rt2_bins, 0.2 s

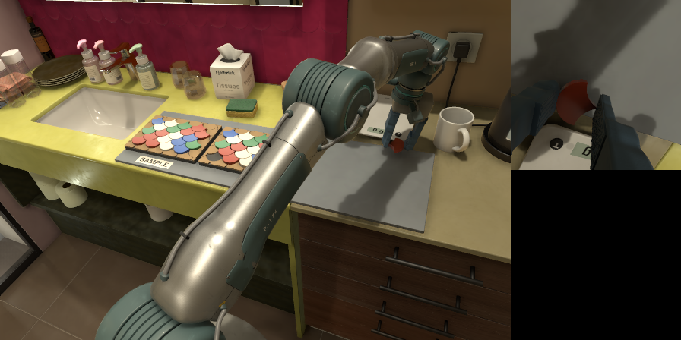R 736 -186 873, -2 17 -98, -13 98 17, 40. Base. Camera -76 -242 1500, 65 37 -67, 40 -91 -12

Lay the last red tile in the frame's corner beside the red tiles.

0 119 158 133 128 128 100 160 128 128 128
